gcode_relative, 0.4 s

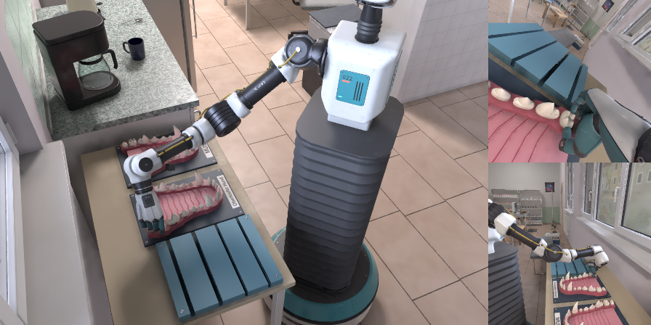R 511 -465 6, 4 5 -100, 67 74 6, 17, tips 17 24 107, 18 68 107, 7 45 64, -10 42 58, -22 41 52. Base. Camera 1180 159 1145, -65 -31 -69, -42 91 0

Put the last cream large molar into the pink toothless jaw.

G91 G1 X-0.6 Y0.2 Z0.2 A0.0 B0.0 C0.0 S18.5
M100 (thumb) 0.2 -4.4 1.4
M100 (index) -0.8 6.9 1.6
